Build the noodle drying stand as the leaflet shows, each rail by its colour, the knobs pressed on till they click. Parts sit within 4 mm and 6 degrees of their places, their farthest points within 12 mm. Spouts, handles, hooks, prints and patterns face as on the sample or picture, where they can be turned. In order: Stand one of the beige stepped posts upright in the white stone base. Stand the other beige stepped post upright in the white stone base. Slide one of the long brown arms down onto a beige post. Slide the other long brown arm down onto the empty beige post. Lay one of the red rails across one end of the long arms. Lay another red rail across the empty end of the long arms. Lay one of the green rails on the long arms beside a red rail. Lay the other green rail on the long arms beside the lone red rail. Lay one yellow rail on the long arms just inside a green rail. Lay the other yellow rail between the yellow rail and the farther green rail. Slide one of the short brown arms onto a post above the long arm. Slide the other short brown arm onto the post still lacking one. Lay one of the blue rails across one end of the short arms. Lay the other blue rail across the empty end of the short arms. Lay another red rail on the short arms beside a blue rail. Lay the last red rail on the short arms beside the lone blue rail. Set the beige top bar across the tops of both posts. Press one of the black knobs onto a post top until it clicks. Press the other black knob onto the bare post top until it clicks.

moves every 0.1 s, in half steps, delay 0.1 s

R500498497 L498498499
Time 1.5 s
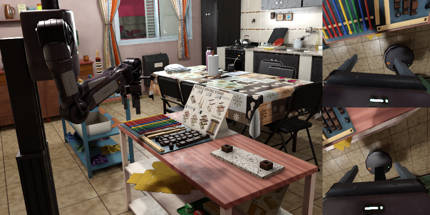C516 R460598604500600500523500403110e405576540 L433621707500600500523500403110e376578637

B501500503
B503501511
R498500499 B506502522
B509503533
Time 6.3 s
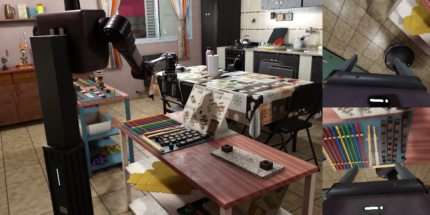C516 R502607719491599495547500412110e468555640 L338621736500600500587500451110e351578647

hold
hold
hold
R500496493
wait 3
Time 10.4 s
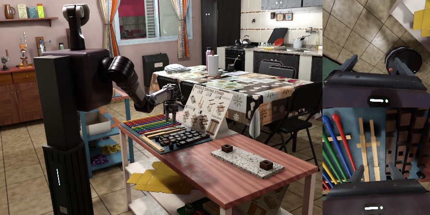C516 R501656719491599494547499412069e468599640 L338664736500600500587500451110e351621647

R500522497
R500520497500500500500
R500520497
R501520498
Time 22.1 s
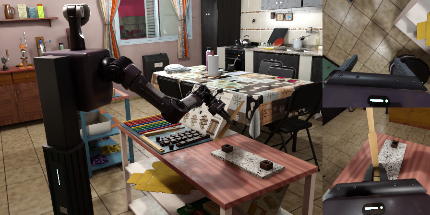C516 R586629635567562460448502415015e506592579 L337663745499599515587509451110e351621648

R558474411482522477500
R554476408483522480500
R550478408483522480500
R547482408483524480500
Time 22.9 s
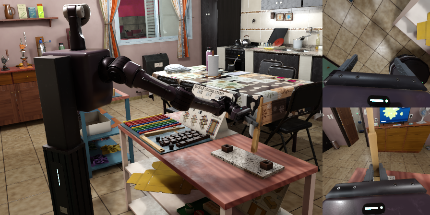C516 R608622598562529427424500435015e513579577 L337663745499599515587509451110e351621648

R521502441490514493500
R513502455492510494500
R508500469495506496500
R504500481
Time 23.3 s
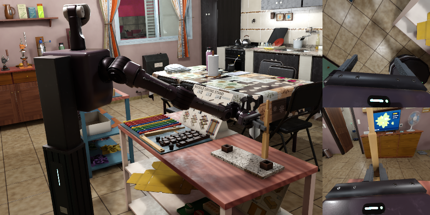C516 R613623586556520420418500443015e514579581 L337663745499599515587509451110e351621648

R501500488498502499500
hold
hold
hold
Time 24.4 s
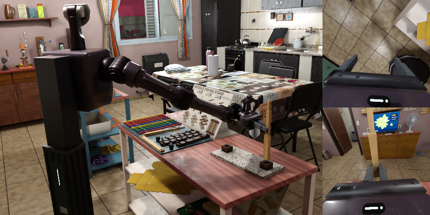C516 R613623584555519419417500444015e514580582 L337663745499599515587509451110e351621648

hold
R497508500
R497516498
R497518498
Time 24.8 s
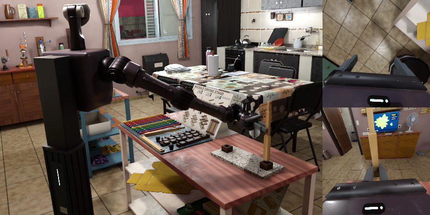C516 R613625584555519419417500444015e514581583 L337663745499599515587509451110e351621648

R497516498
R496520499e497506518
R498524499e496508522
R497526500
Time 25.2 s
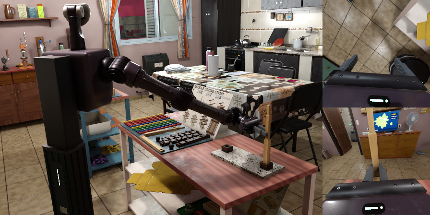C516 R613630584555519419417500444015e513582586 L337663745499599515587509451110e351621648

R497528500
R498528499
R498524499
R498510499
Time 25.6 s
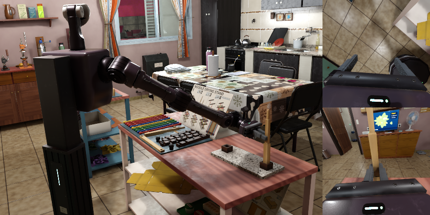C516 R613634584555519419417500444015e512584589 L337663745499599515587509451110e351621648

R497500500
R498498499
hold
hold
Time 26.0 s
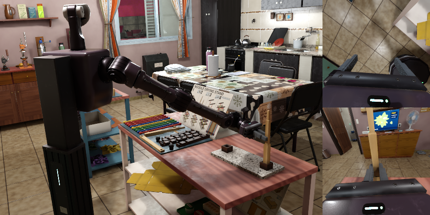C516 R613634584555519419417500444015e512584590 L337663745499599515587509451110e351621648

hold
R497498500501500498517
hold
hold
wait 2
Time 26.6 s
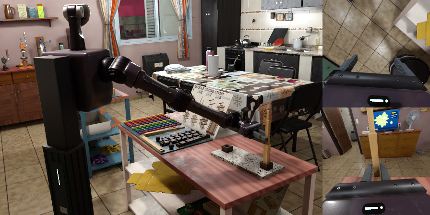C516 R613635584555519419417500444030e512584590 L337663745499599515587509451110e351621648

hold
R491494506
R483492517
R476492527
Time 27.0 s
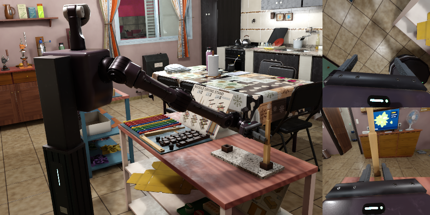C516 R613634585555519419417501444032e512584590 L337663745499599515587509451110e351621648

R472492534
R471494546500498503500
R467502562502494507500
R461512578505490514500
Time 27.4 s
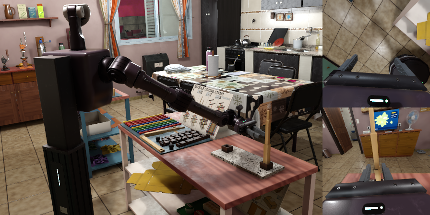C516 R608634593556520419418500443032e512584588 L337663745499599515587509451110e351621648

R460520589507486518500
R458524595507484520500
R457526597508484523500
R455526596508482523500
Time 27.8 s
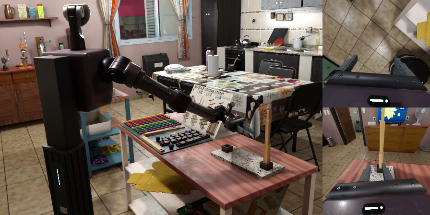C516 R600638612560531426424493435032e511586591 L337663745499599515587509451110e351621648

R453526595508482523500
R449526594508482523500
R446526594508482523500
R444524593507480525500
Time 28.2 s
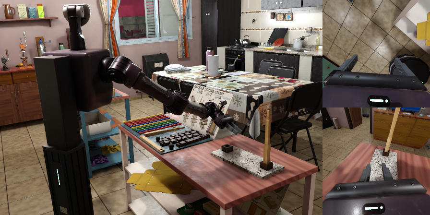C516 R590644634562546437436484425032e508590597 L337663745499599515587509451110e351621648

R441522591507480525500
R438522588507480525500
R436520587508480526500
R433518585508480526500
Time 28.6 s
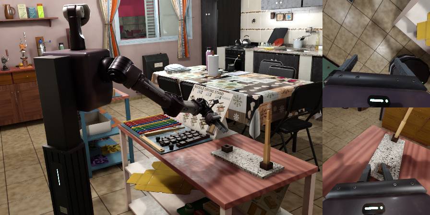C516 R577650655561561449452477415032e503594604 L337663745499599515587509451110e351621648

R429516584507482525500
R427514583507480525500
R426512582508480526500
R422512577508480526500
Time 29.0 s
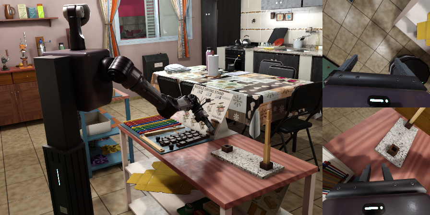C516 R562654674554575462470475408032e497598613 L337663745499599515587509451110e351621647

R420510575507480525500
R417508573507478525500
R414506574508478526500
R414506571508478526500
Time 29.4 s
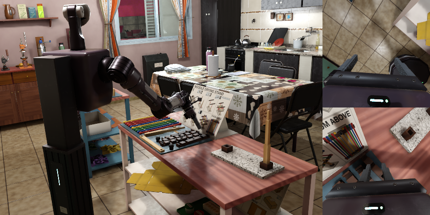C516 R541657694541588476493476403032e486602623 L337663745499599515587509451110e351621647

R412504570508478526500
R410504566508478526500
R408504562508480526500
R408504559508478526500
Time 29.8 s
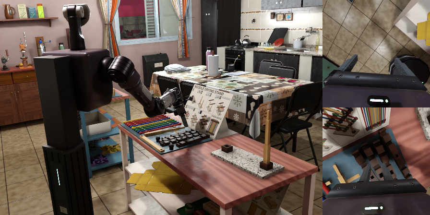C516 R524658708528595486512482402032e479602630 L337663745499599515587509451110e351621647

R409506557510478527500
R413508551510480524500
R420508545509482521500
R435506534507484518500
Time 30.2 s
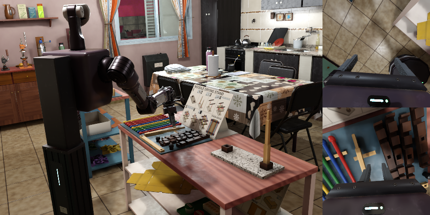C516 R502660722508600496532494405032e467600639 L337663745499599515587509451110e351621647

R455506521505490511500
R472504512504494505500
R485500507502498504500
R494500501
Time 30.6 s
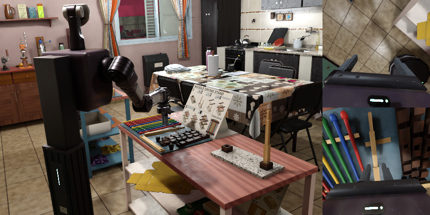C516 R493661727501600500539499408032e465599641 L337663745499599515587508451110e351621647

R498498499502500501500
hold
hold
hold
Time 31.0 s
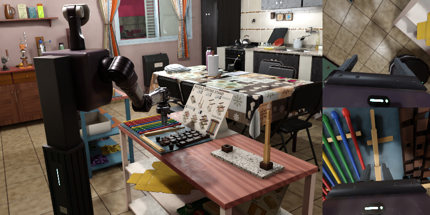C516 R492662728500600500539500408032e464599641 L337663745499599515587508451110e351621647

hold
hold
hold
R504500495
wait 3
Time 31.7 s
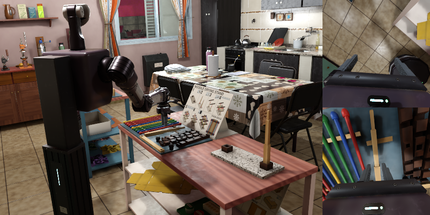C516 R492662728500600500539500408032e464599641 L337663745499599515587508451110e351621647

R504512495e512492504
R505528494500498500500
R505540494
R502544497
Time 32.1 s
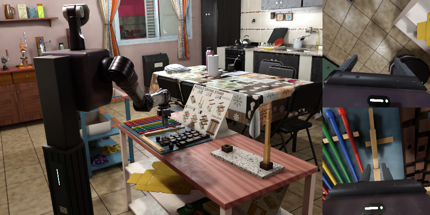C516 R493666727500600500539500408032e466599641 L337663745499599515587508451110e351621647

R500536497
R500524497501500498500
R501512496
hold
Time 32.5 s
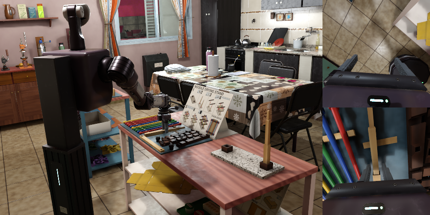C516 R493674727501600500539500408032e467597643 L337663745499599515587508451110e351621647

hold
hold
hold
R500498497500500500468
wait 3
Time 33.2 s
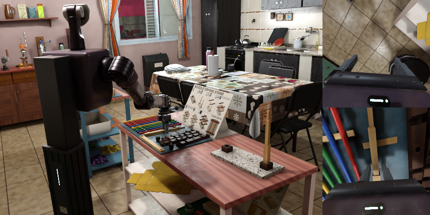C516 R493674727501600500539500408027e467596643 L337663745499599515587508451110e351621647

hold
hold
R498488496
R498472496
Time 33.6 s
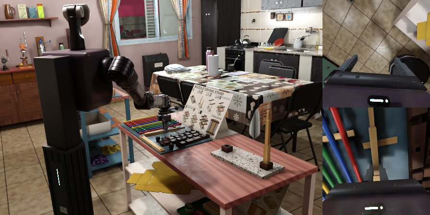C516 R493674727501600500539500408015e467596643 L337663745499599515587508451110e351621647

R501456496
R506444495501500498500
R515442489504500495500
R526450484508502493500
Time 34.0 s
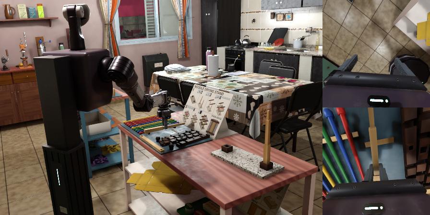C516 R493665727502600501540500408015e466599640 L337663745499599515587508451110e351621647

R535458479510502490500
R545464476512500487500
R553470472515500483500
R558474468517502480500
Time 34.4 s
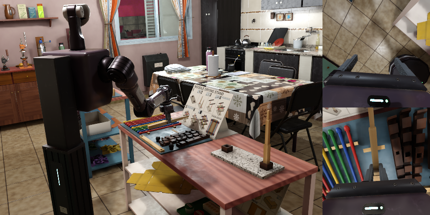C516 R501656723509599508539504408015e467605633 L337663745499599515587508451110e351621647

R563476462518502479500
R570476455521500478500
R577476449522500474500
R580476445523500472500
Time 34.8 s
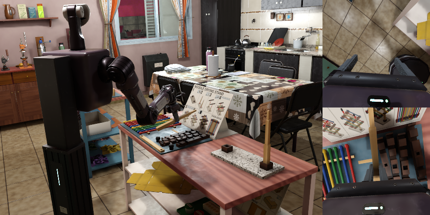C516 R517650714528593524540512409015e473613614 L337663745499599515587508451110e351621648

R581476440522500469500
R580474437522500469500
R577472435521500468500e543488400
R575470431520500470500e545476397
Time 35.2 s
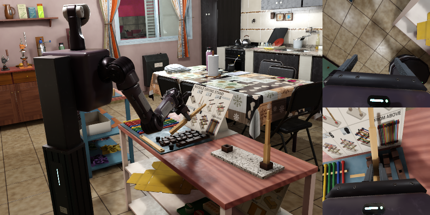C516 R533645702546581537543517411015e479614597 L337663745499599515587508451110e351621648

R573470427518500469500e539470402
R570468427518500469500e532466409
R565470428515500469500e527460416
R560470428512500469500
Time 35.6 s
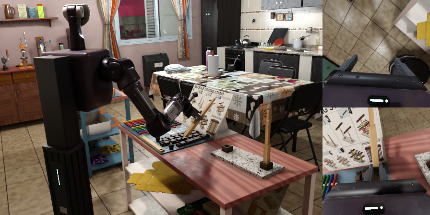C516 R549639687563562547547518414015e487608574 L337663745499599515587509451110e351621648

R557470428512500469500
R555472428511500468500
R550474428510500470500
R546474427510502470500e503466455
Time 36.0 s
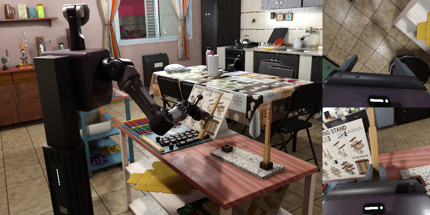C516 R563632671575541553552515416015e490599558 L337663745499599515587509451110e351621648

R543474427508502469500
R537476428507500470500
R533480430507500470500
R528486434506500472500
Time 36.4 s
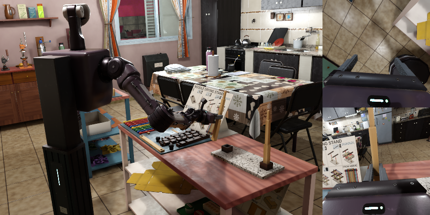C516 R572627655581519555554508416015e490591549 L337663745499599515587509451110e351621648

R522490442505502476500
R515494456505502484500
R508498471503500490500
R505498484502500494500
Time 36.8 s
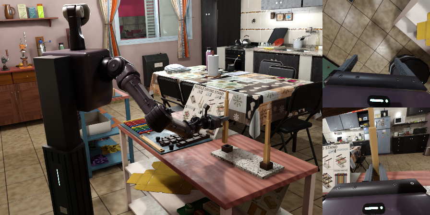C516 R578625643584503555555501416015e487590545 L337663745499599515587509451110e351621648

R501498491
hold
R497496498
hold
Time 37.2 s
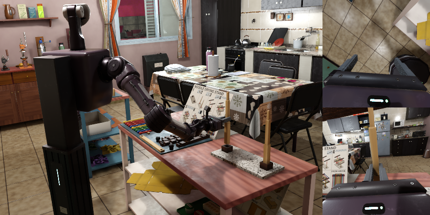C516 R579625640584500555555500416015e487591545 L337663745499599515587509451110e351621648

hold
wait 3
R496498502
hold
hold
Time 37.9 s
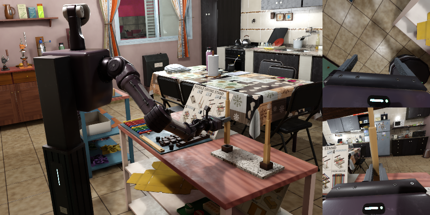C516 R579625641584500555555500416015e487591545 L337663745499599515587509451110e351621648

hold
R498506499500500497500
R498514499
R498518499
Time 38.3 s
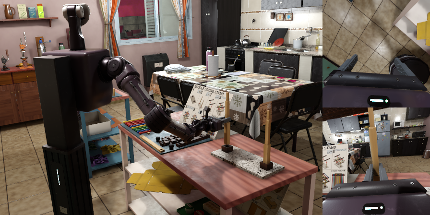C516 R579627641584499555555500416015e487591545 L337663745499599515587509451110e351621648

R497518498
R496520499
R497524500
R498528499
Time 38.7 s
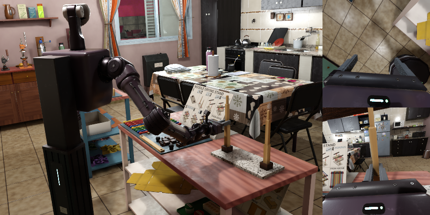C516 R579631641584499555555499416015e486594547 L337663745499599515587509451110e351621648

R498532499e501512513
R498532499
R498526499499498502500
R498514499
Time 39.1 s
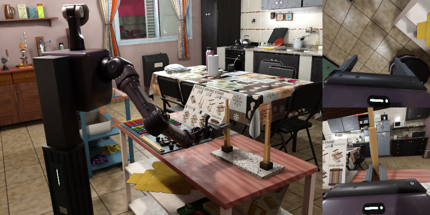C516 R578636641584498555555499416015e485596550 L337663745499599515587509451110e351621648

R498502499
hold
hold
R498500499500500500516
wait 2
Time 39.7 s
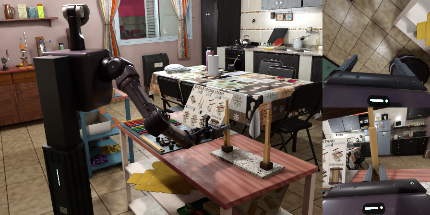C516 R579636641583499555555499417015e485596550 L337663745499599515587509451110e351621648

hold
hold
hold
R490496493
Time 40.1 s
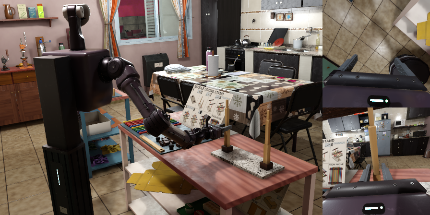C516 R579637641583499555555499417031e485597550 L337663745499599515587509451110e351621648

R476494485
R465496480
R458500479
R451508496498502506500
